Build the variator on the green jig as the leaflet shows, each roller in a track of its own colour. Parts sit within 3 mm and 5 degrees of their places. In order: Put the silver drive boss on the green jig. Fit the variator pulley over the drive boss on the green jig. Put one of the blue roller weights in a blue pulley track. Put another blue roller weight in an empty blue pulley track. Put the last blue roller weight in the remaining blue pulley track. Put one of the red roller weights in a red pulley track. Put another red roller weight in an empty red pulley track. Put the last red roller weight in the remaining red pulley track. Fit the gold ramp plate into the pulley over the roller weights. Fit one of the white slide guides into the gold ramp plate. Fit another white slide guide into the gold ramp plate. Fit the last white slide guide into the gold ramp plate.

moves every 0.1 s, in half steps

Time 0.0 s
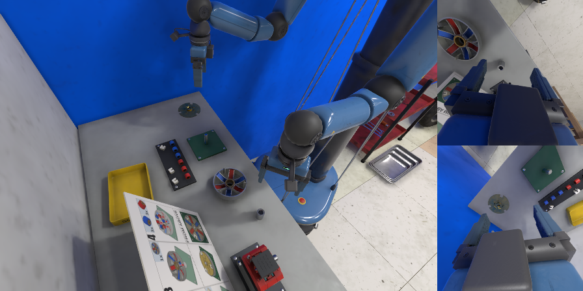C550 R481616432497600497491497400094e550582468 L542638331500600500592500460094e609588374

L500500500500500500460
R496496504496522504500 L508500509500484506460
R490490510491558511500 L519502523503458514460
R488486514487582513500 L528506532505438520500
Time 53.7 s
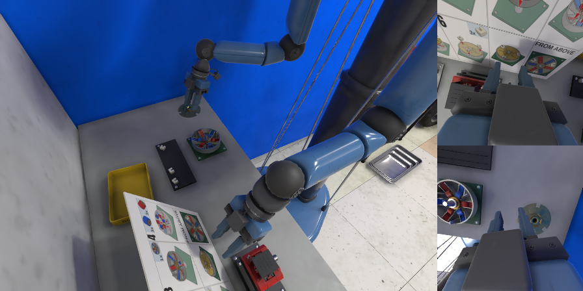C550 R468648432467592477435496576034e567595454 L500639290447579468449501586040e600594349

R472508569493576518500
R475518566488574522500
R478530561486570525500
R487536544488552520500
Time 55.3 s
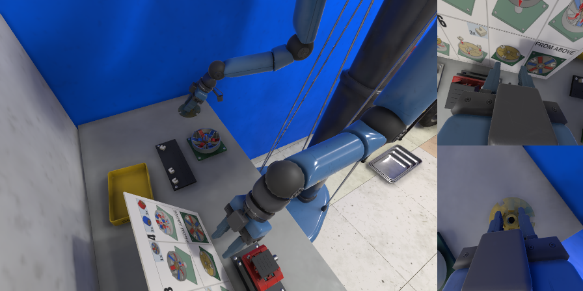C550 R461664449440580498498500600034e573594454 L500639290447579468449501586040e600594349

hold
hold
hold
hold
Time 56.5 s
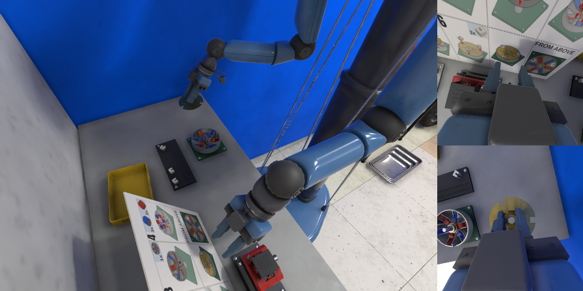C550 R467644435450584478458499591024e575594454 L500639290447579468449501586040e600594349

R541490402497446497500
R542496400497446500500
R544498402496446501500
R542500403494446503500
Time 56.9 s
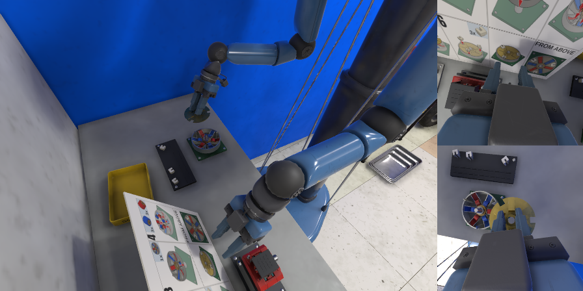C550 R476643414463583459426500567024e575594456 L500639290447579468449501586040e600594349

R542502406493450504500
R539504411493458504500
R535506421493468504500
R526512444494482503500
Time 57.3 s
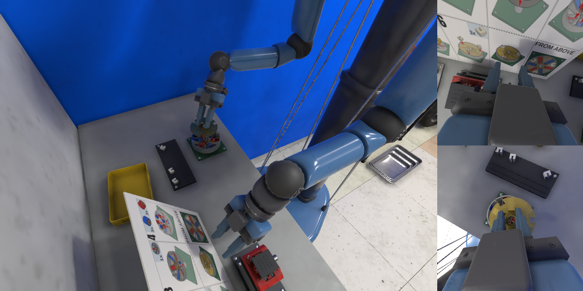C550 R483645396474580446410500544024e573594456 L500639290447579468449501586040e600594349

R516516465
R507510482500498500500
R503502494
hold
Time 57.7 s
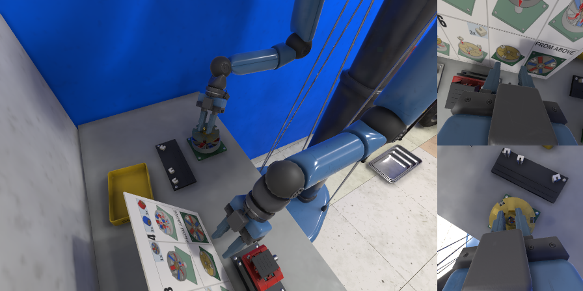C550 R485647393475580445409500542024e573594457 L500639290447579468449501586040e600594349

hold
R500508500500496500500
R500518497499492499500
R500524497
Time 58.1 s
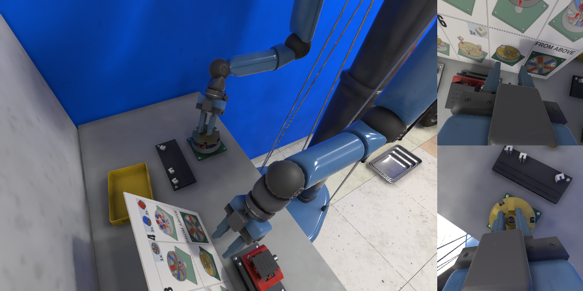C550 R485649392477580444408501539024e572594456 L500639290447579468449501586040e600594349

R500526500
R499522501
R500516500
R500508500
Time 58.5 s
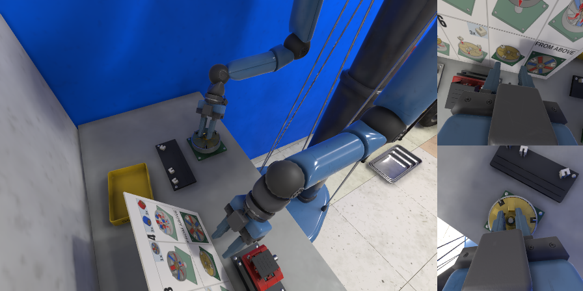C550 R485654392477580444408501539024e571594456 L500639290447579468449501586040e600594349

hold
hold
R500500500501500499510
hold
hold
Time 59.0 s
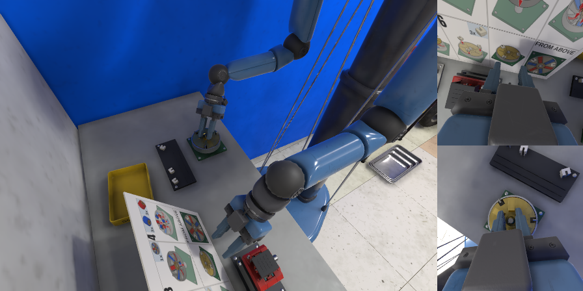C550 R485654392478580445408501539024e571594456 L500639290447579468449501586040e600594349

hold
hold
hold
R499486499
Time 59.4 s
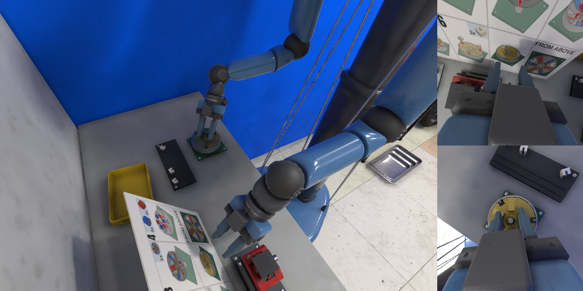C550 R485654392478580445408501539034e571594456 L500639290447579468449501586040e600594349

R494462494
R478456474501506501500
R453474446503516500500
R433492426503524497493
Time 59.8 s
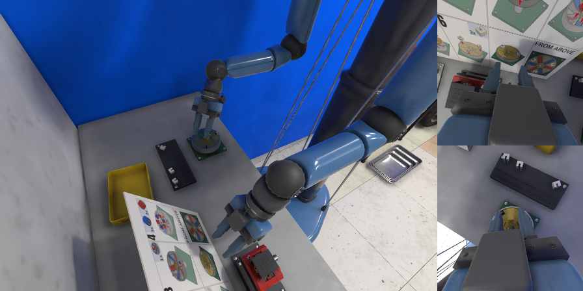C550 R481648388475580446409501542034e566595454 L500639290447579468449501586040e600594349

R426498418503528497500
R426500418503530500500
R428502420501532501500
R436512428500530500500
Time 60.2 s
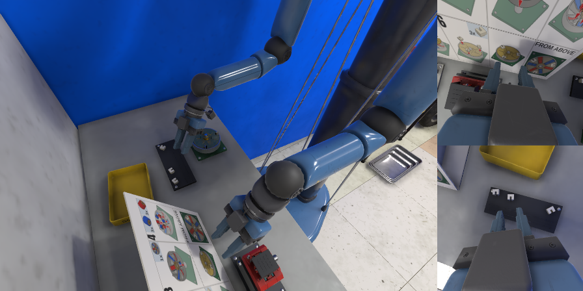C550 R463648368464582455422501563027e549592442 L500639290447579468449501586040e600594349

R446530441500526500500
R462542461501520501500
R483544483501512501500
R497534497
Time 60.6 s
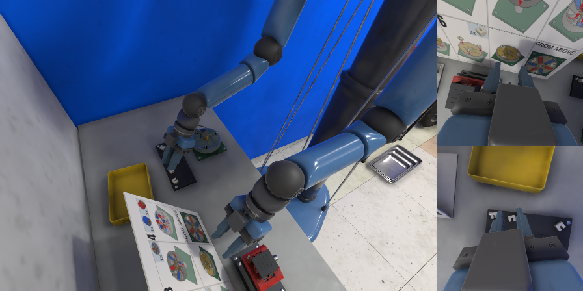C550 R454656359458582462433500574027e539588432 L500639290447579468449501586040e600594349

R501516501
hold
hold
hold
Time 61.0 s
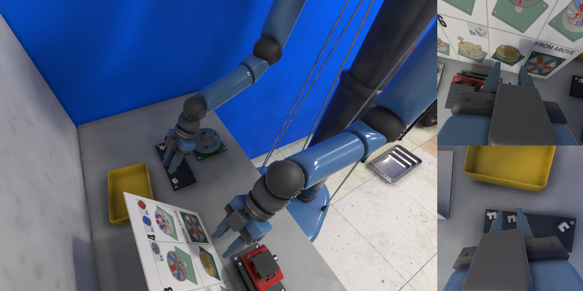C550 R455658359457582462433500574027e539588431 L500639290447579468449501586040e600594349

R500512500
R499522499
R499520499
R500514500
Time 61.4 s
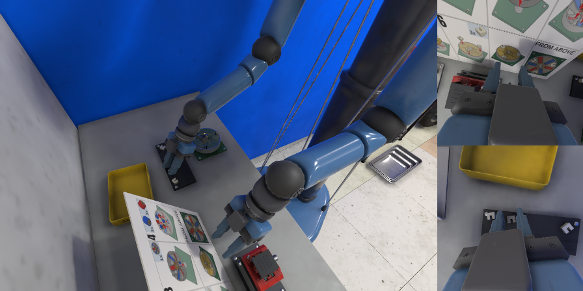C550 R454661359457582462433500574027e537587430 L500639290447579468449501586040e600594349

hold
hold
R500500500500502500481
hold
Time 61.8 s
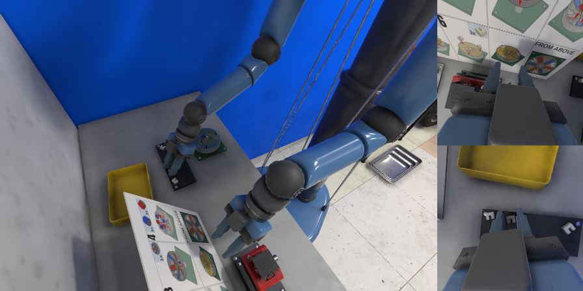C550 R454662359457582462433500575027e537587430 L500639290447579468449501586040e600594349

hold
hold
hold
hold
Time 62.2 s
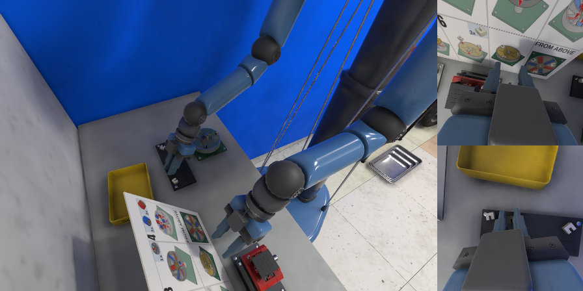C550 R454662359457582462434500575017e537587430 L500639290447579468449501586040e600594349

R501494501
R500476500
R501454501
R510434513500506500500
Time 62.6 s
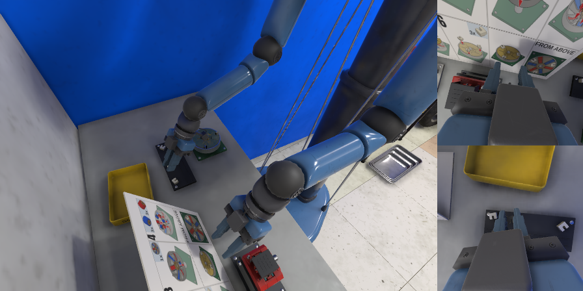C550 R455655359457582462434500575017e539588431 L500639290447579468449501586040e600594349

R522428526500510500500
R542446543500512500500
R559468560500512500500
R568486567499512499500
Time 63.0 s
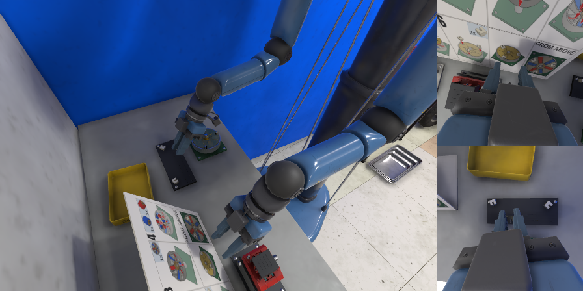C550 R465645370454582466441500581017e550593440 L500639290447579468449501586040e600594349

R570496572500512500500
R568500570500512500500
R568502570500512500500
R570504569500512500500
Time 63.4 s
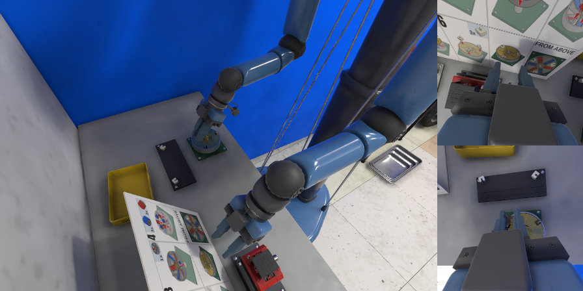C550 R480645385451582470449500586017e566595455 L500639290447579468449501586040e600594349

R568506567500512500500
R561508563500510500500
R553512554500508500500
R535520536
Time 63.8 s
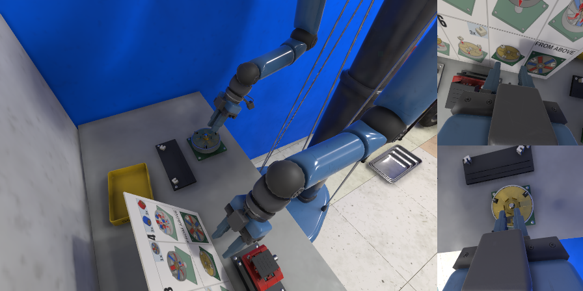C550 R493647398449582474455500589017e580592467 L500639290447579468449501586040e600594349

R517526517
R506518506
hold
R499500499
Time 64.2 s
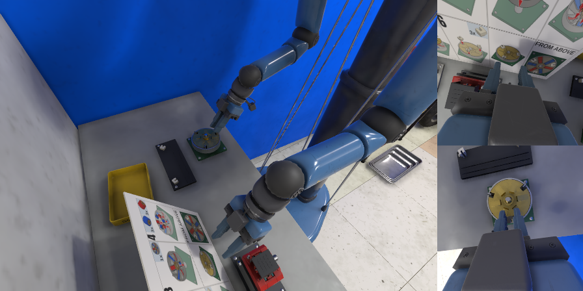C550 R494650399449582474455500589017e582592469 L500639290447579468449501586040e600594349

hold
R500500500
R501506501500496500500
R501512501500492500500
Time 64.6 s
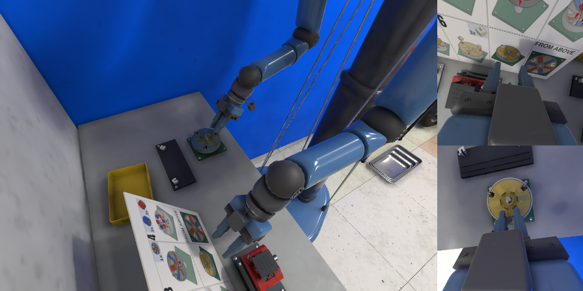C550 R494650399449582473454500589017e582592469 L500639290447579468449501586040e600594349

R501516501
R501516501
R501514501
R501512501
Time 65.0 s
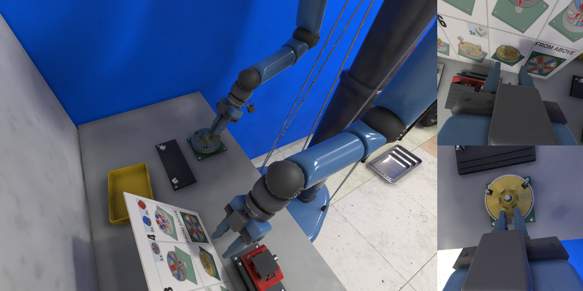C550 R494654399450582472452500587017e582592469 L500639290447579468449501586040e600594349

R501508501
hold
hold
hold
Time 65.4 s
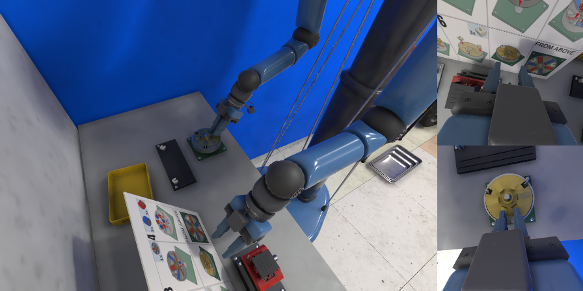C550 R494655400450582472452500587017e582592469 L500639290447579468449501586040e600594349

hold
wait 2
R501498499500504500500
R501498499500508500510
R501498499500506500509
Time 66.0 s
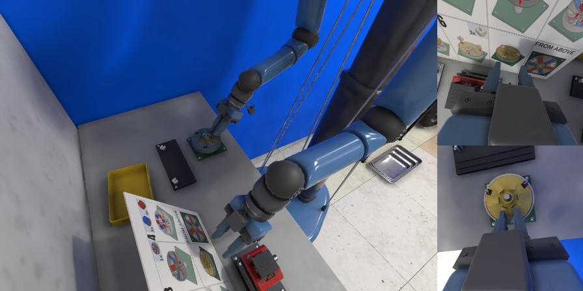C550 R494655399449582473454500589017e581592469 L500639290447579468449501586040e600594349

hold
hold
R500496500
R496476499
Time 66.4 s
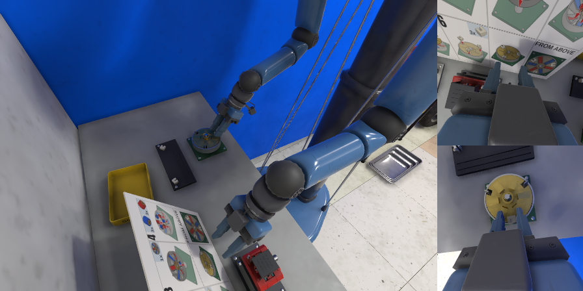C550 R494654399449582474455500589027e581592469 L500639290447579468449501586040e600594349

R486456497500498500500
R455462488501486499500
R421480476503472497500
R403494472504462496500
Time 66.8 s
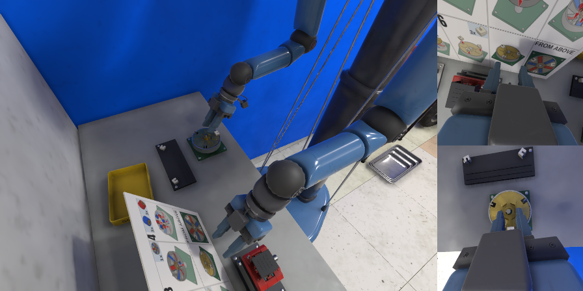C550 R485647397453583469446500584026e577594462 L500639290447579468449501586040e600594349

R400500472503458497500
R400500472501456499500 L499500499
R401500473500456500500
R401500473500456500500
